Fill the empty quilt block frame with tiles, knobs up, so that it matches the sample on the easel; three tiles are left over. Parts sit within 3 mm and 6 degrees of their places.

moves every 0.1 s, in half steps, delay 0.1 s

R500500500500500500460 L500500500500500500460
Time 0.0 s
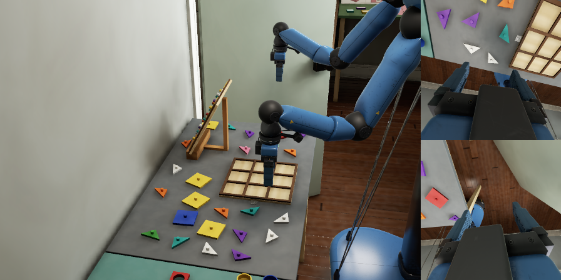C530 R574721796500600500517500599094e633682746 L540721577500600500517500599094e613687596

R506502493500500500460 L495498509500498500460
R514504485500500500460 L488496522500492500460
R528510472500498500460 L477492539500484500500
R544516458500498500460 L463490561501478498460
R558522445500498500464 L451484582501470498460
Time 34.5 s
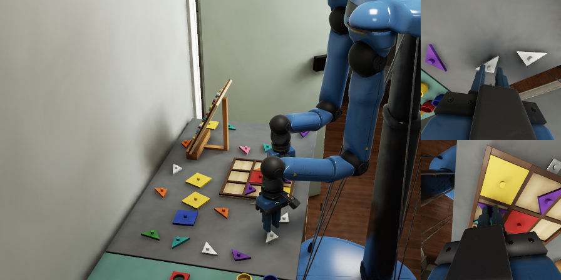C530 R558759628506600499404506474010e609715685 L540759556500600500582500557025e611716588

L500500500
hold
R500500500 L500502500
R500506500 L500510500
R502510501501500498500 L502520501
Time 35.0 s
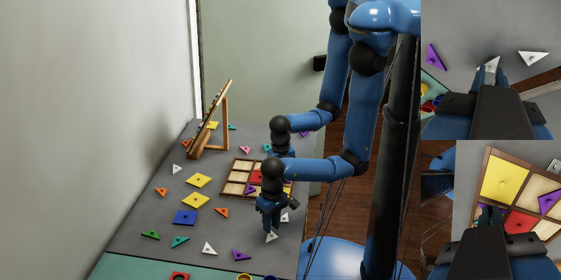C530 R558759628506600498404506474010e609715685 L540759556500600500582500557025e611716588

R502510501 L502524501
R500506500 L502522499
R498504501 L502516499
R496502501 L500512500500500500475
R498500501501500504500
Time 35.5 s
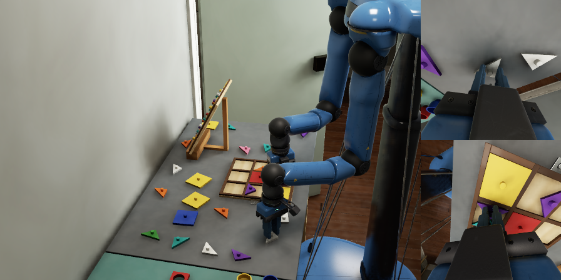C530 R557762629507600499404507474010e609715685 L540765556500600500582500557025e612716589

R500500500502500509500
R502502501502500509500
R502504501502500509500
R501506498
R501508496
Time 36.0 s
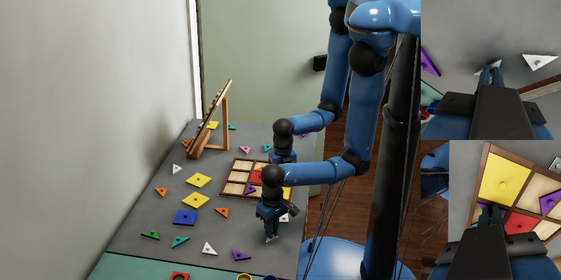C530 R557762629500600500403500474010e611715686 L540765556500600500582500557010e612716589

R501506496
hold
hold
R500502500500500500514 L500496500
R500500500500500500508 L500490500
L500486500
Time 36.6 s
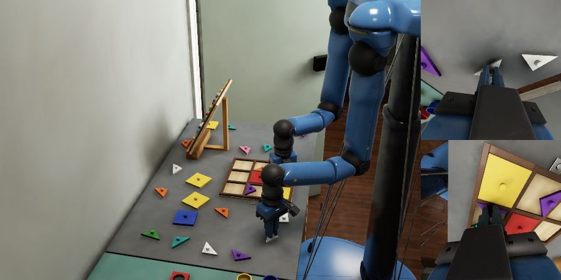C530 R557763628500600500403500474010e611715686 L540765556500600500582500557010e612716589

L500482500
R500498500 L499480504500496500500
R500494500 L498480508500494500500
R500484500 L497478512500490500500
R498474499500500500507 L497478518501486498500
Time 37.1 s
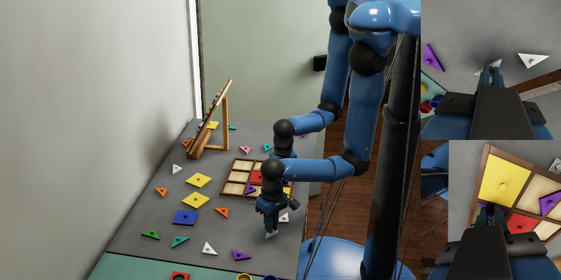C530 R557762628500600500403500474018e611715686 L540760557500600500580500560010e612716589

R487470503500508500500 L496480532501478498500
R470472504498516499500 L494482544500466500500
R448484509496528499500 L491488556498456499500
R424494513494540498500 L489492565499450498500
R400500517492552500500 L488496575501442498500
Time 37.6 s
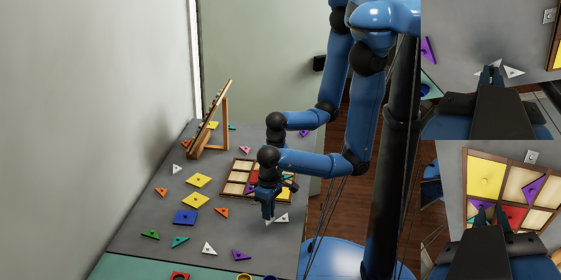C530 R549756629500600498400500491025e607714684 L538755569501600498558501582010e612716589

R383500519491560502500 L486498583501434498500
R376500521491564502500 L485500589501430498500
R376498523493564504500 L484500591502430499500
R374498522492564506500 L485500595502426499500
R374498522492566508500 L485498595502426499500
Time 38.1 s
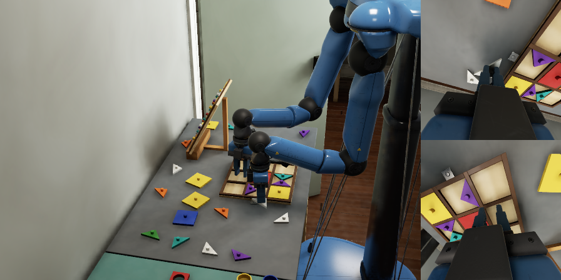C530 R516756635496599491412501548025e590709679 L534755593504600499497501600010e610716589

R374498522494566509500 L487500586502434499500
R378498521494564509500 L487502573502444499500
R393498519496554507500 L490510551499460498500
R413500516498544508500 L494516531497474497500
R437506510498532506500 L498520514497486497500
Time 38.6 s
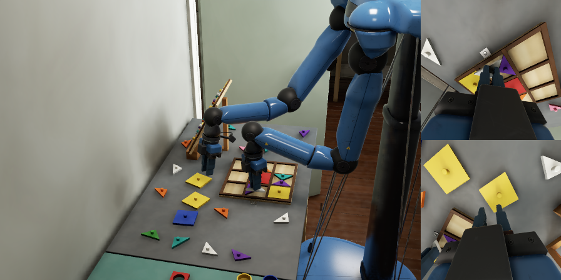C530 R483756641484598491452500588025e569697676 L531756612505600500447503585010e603716591

R461512508499522504500 L501520504497496497500
R481508503 L502510501496500499500
R496502499499502502500 L500502500
hold
hold
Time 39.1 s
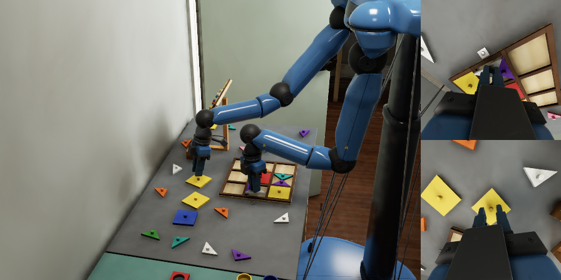C530 R476758642481598493465500594025e561690674 L531760613507600498444506583010e602715592

hold
R500500500
R500506500 L500502500
R501516498 L502506501
R501522498 L502510499
R501522498 L501510498
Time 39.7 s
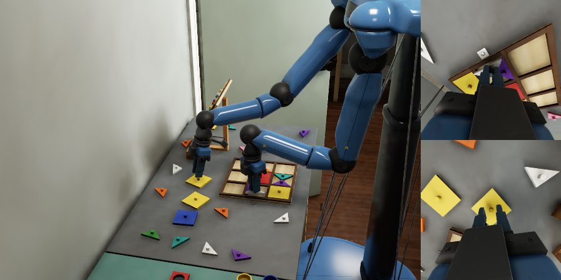C530 R476760642481598493465500594025e561690674 L531760614507600498444506583010e602716592

R501518498 L498506499
R500514500 L495500503
R502510501500500500475 L495500503501502502500
L498500501502502507500
L500500500502500509500
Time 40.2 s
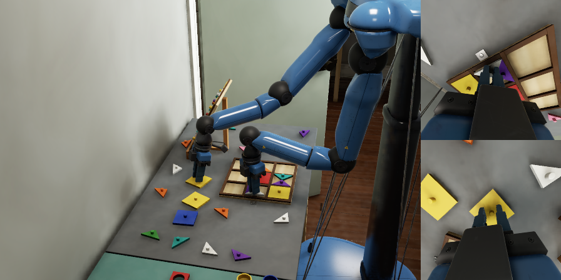C530 R476765642481598493465500594025e560689674 L530762614506600498445505583010e602715592

L500502500502500509500
R500500500 L501506498502500507500
L503508497
L503508497
hold
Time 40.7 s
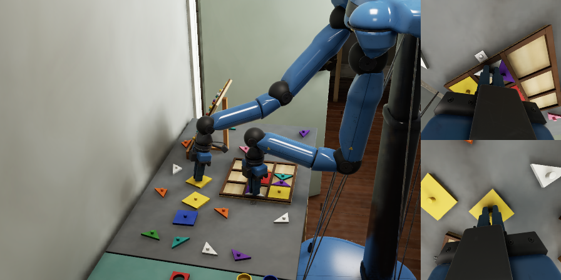C530 R476765642481598493465500594010e560689674 L530763613500600500445500583010e606716591

hold
R500486500 L501502498500500500514
R502470501 L500500500500500500508
R510466501500498500500
R522468502500496500500
